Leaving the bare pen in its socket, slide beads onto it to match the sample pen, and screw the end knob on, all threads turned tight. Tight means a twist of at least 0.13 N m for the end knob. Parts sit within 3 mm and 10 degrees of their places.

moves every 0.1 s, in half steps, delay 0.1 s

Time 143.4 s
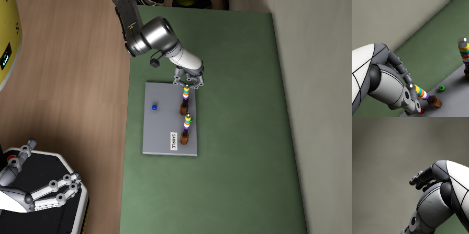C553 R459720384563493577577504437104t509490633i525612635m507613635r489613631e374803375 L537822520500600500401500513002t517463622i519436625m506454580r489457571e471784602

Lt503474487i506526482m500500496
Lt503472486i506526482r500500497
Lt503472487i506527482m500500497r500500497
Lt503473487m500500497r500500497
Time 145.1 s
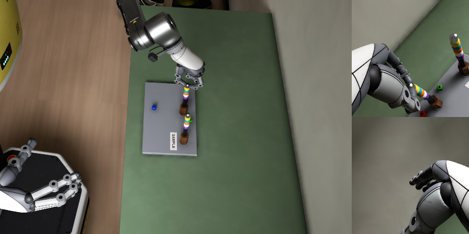C553 R459720384563493577577504437104t509490633i525612635m507613635r489613631e374803375 L538822521500600501407499538000t518460621i519437624m507452568r489453560e471778608

L497498501498530499500t502474487
Lt502474487
L496498499500504500500t502474487
Lt502474487
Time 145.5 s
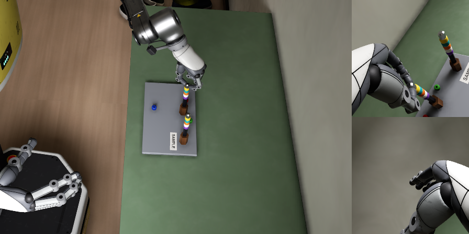C553 R459720384563493577577504437104t509490633i525612635m507613635r489613631e374803375 L538822521500600500415500552000t518460621i519437624m507452568r489453560e471776611

Lt502474487
Lt502474487
L497498501499506502500t502474487
L497498501499514502500t502474487e508480507
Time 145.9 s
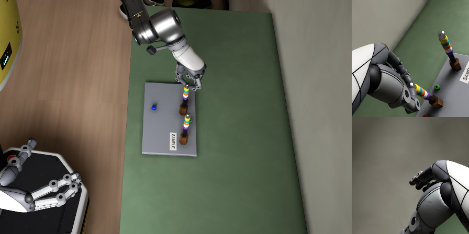C553 R459720384563493577577504437104t509490633i525612635m507613635r489613631e374803375 L538822521500600500415500553000t518460621i519437624m507452568r489453560e471775611

L496498499500516500500t502474487
Lt502474487
Lt502474487
Lt502474487
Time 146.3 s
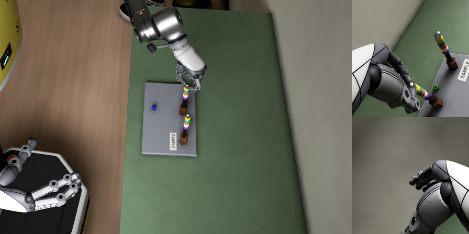C553 R459720384563493577577504437104t509490633i525612635m507613635r489613631e374803375 L538822520500600500420500559000t518460621i519437624m507452568r489453560e472773612

Lt502474487i507528480
Lt502474487
L497498501500506500500t501474487
L497498501500514500500t501474487
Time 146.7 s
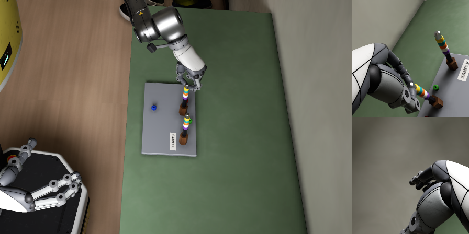C553 R459720384563493577577504437104t509490633i525612635m507613635r489613631e374803375 L538822520500600500420500559000t518460621i519437624m507452568r489453560e472773612

L497498501500514500500t501474487
Lt501474487
Lt501474487
Lt501474487
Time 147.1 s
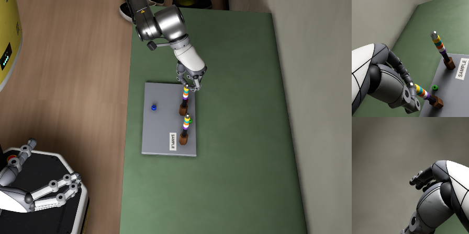C553 R459720384563493577577504437104t509490633i525612635m507613635r489613631e374803375 L538822520500600500424500565000t518460621i519437624m507452568r489453560e472771613

Lt501475488i506527481
Lt500488495i503514492
Lt500501500i500501500
Li500499500
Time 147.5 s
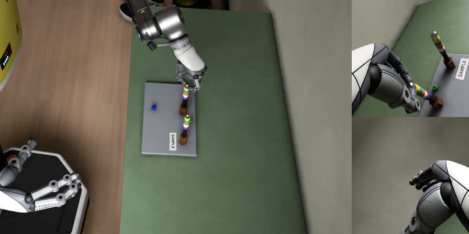C553 R459720384563493577577504437104t509490633i525612635m507613635r489613631e374803375 L538822520500600500424500565001t518461621i519436624m507452568r489453560e472771613

hold
Lt500500499i500500499
Lt500501500i500499500
Lt499505500i499495500m500500501r500501501
Lt498508500i499494499m500501506r500502505
